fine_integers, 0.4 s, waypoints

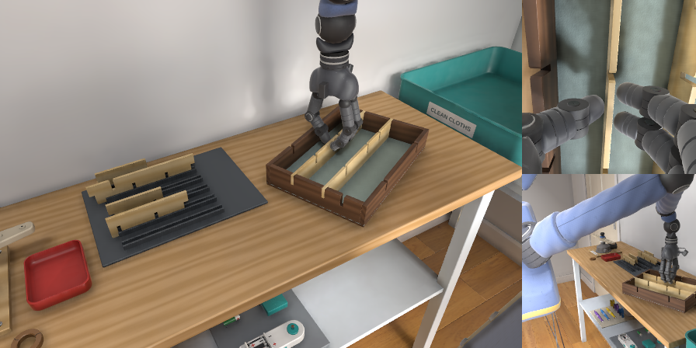R 707 -226 913, -4 -2 -100, -91 -40 5, 10, tips 0 -16 176, 15 16 178, -15 16 178. Base. Camera 76 289 1425, 71 -36 -61, -48 -88 -4
70740,-22623,91329,25980,-16943,-375,958,0,-1600,17609,1517,1629,17823,-1517,1589,17832,0,0,0

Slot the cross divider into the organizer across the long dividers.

71630,-19499,96293,25829,-17223,-396,1318,0,-1791,17609,1517,1691,17826,-1517,1698,17829,0,1,3
